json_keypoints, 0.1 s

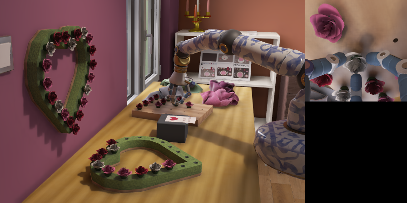R 572 -451 58, 11 -10 -99, 93 35 7, 33, tips 0 -24 146, 21 12 146, -21 12 146. Base. Camera 305 1253 529, 21 -94 -27, -97 -22 1
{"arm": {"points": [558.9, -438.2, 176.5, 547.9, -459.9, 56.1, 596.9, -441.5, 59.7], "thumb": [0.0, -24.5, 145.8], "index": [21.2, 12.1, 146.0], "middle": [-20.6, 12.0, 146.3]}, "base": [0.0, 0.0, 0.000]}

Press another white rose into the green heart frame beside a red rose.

{"arm": {"points": [559.0, -438.3, 179.2, 555.0, -457.3, 59.3, 590.0, -444.1, 61.9], "thumb": [0.0, -22.4, 144.9], "index": [17.6, 10.4, 145.3], "middle": [-17.0, 10.3, 145.3]}}
